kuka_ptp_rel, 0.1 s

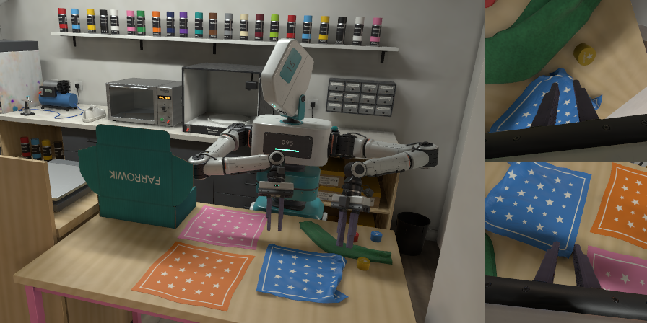R joints 77 16 -83 122 -136 99 86, 440 18 75, 58 13 -80, 22 -98 0, 28. L joints 107 68 -110 130 -113 69 -152, 465 269 70, 47 -2 -88, 55 79 27, 28. Torso joints 318. Base. Camera 1704 224 747, -92 -24 -32, -27 96 4

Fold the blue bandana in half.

R: PTP_REL {A1 1.32, A2 0.03, A3 -0.10, A4 0.54, A5 1.06, A6 0.20, A7 0.67}
L: PTP_REL {A1 0.68, A2 0.41, A3 0.78, A4 -0.49, A5 2.46, A6 0.61, A7 1.31}
